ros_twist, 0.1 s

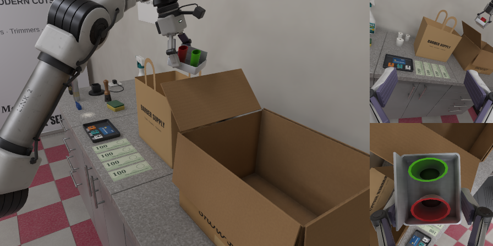R 570 -511 439, 4 -28 -96, -97 20 -10, 79. L 545 282 366, 48 -87 -11, -80 -48 36, 96. Camera -280 -725 648, 88 22 -43, 24 -97 0

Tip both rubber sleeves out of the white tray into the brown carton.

right_twist: {linear: {x: 0.006, y: -0.023, z: -0.006}, angular: {x: 0.68, y: -0.15, z: -0.19}}
right_gripper: {position: 0.065}
left_twist: {linear: {x: 0.000, y: 0.000, z: 0.000}, angular: {x: 0.00, y: 0.00, z: 0.00}}
left_gripper: {position: 0.096}
